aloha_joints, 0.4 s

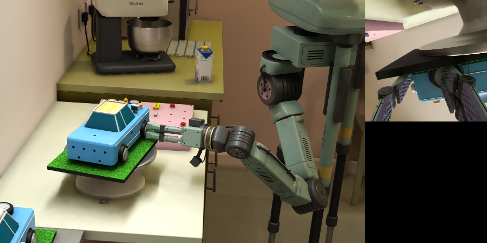R joints -100 39 60 124 -104 -63 50, 671 154 983, 78 -63 -6, 62 74 25, 48. Torso joints 612. Base. Camera 1088 1668 1662, -29 -88 -38, -96 29 5
[-1.749, 0.686, 1.045, 2.158, -1.821, -1.105, 0.881, 0.40, 0.612, 0.000, 0.000, 0.000]

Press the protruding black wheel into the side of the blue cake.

[-1.689, 0.742, 1.021, 2.079, -1.893, -1.164, 0.942, 0.40, 0.612, 0.000, 0.000, 0.000]
